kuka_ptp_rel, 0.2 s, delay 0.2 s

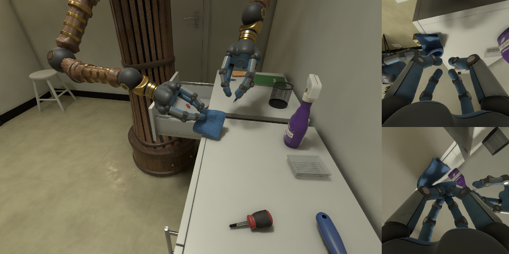R joints 81 40 -104 106 62 -27 -24, 739 -162 871, 71 61 -36, 28 23 93, 4, tips 0 -12 179, 11 -1 179, -4 11 178, -13 2 180. L joints 27 99 -122 98 77 -18 -20, 772 -46 940, 34 -54 -77, 30 84 -46, 28, tips 0 24 179, 24 0 179, 0 -24 179, -24 0 179. Torso joints 353. Camera 1188 -504 1223, -67 45 -59, 56 83 -1

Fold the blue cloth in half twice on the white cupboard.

R: PTP_REL {A1 -0.98, A2 1.99, A3 -1.33, A4 0.20, A5 -2.02, A6 1.19, A7 -3.78}
R: GRIP(0.0)
L: GRIP(28.2)
